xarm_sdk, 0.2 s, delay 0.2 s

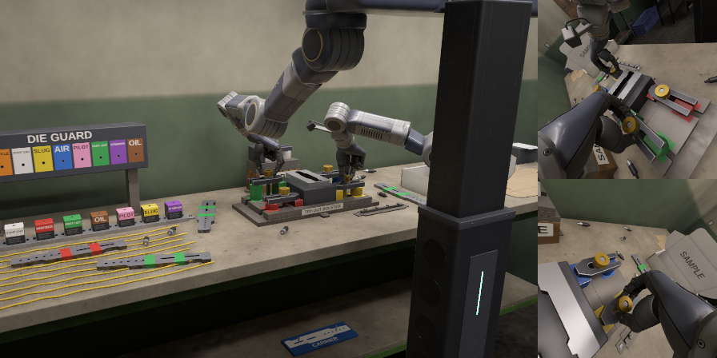R 456 -117 100, 0 0 -100, 48 -88 0, 22, tips 14 28 124, 24 66 126, 6 64 125, -10 43 56, -22 42 51. L 560 109 120, 0 0 -100, 41 91 0, 22, tips 15 -28 124, 23 -66 125, 6 -64 125, -10 -43 56, -22 -42 51. Base. Camera -778 804 518, 85 -45 -27, -46 -89 1
right.set_servo_cartesian([455.9, -117.4, 100.1, -179.9, -0.2, 28.9])
right.set_gripper_position(198)
right.move_thumb(14.3, 27.7, 123.9)
right.move_index(24.0, 65.6, 125.7)
right.move_middle(6.2, 64.4, 124.9)
right.move_ring(-10.0, 43.1, 55.8)
right.move_little(-21.9, 41.8, 50.9)
left.set_servo_cartesian([560.4, 108.7, 120.3, -179.7, -0.1, 156.0])
left.set_gripper_position(197)
left.move_thumb(15.2, -27.8, 124.0)
left.move_index(23.3, -66.1, 125.4)
left.move_middle(5.8, -64.1, 125.2)
left.move_ring(-10.1, -43.2, 55.9)
left.move_little(-21.9, -41.7, 51.1)
base.move(0.0, 0.0, 0.0)

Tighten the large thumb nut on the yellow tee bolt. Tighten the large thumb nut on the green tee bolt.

right.set_servo_cartesian([456.0, -117.3, 101.5, -179.9, -0.1, 29.0])
right.set_gripper_position(65)
right.move_thumb(19.4, 47.8, 117.8)
right.move_index(22.1, 53.9, 122.4)
right.move_middle(6.0, 55.9, 121.3)
right.move_ring(-10.1, 43.5, 55.7)
right.move_little(-21.5, 41.8, 50.9)
left.set_servo_cartesian([559.0, 107.7, 122.4, -179.7, -0.1, 156.1])
left.set_gripper_position(69)
left.move_thumb(15.9, -48.6, 117.1)
left.move_index(21.7, -53.5, 121.6)
left.move_middle(5.5, -55.2, 121.7)
left.move_ring(-10.3, -43.5, 55.7)
left.move_little(-21.2, -40.8, 51.7)
base.move(0.1, 0.0, 0.0)
